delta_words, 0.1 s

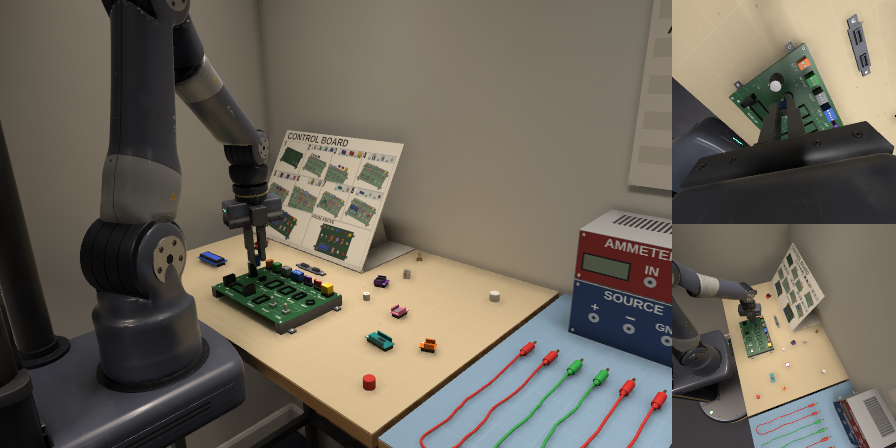R -180 389 976, -1 100 0, 89 1 46, 11. Base. Camera 1315, -1 32 95, 100 4 0

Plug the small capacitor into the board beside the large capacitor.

R right 7 down 19 near 1 ccw 6 close 11 B500500500
